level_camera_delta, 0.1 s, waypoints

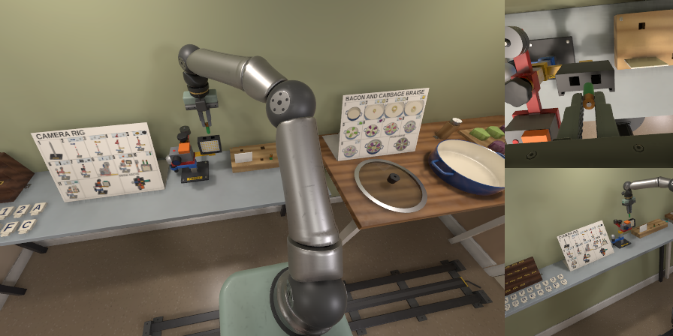R -177 438 598, 0 100 0, 99 0 16, 12. Base. Camera 721, 0 76 64, 100 0 0

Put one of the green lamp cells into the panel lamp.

R478514498500500500488 B500499500
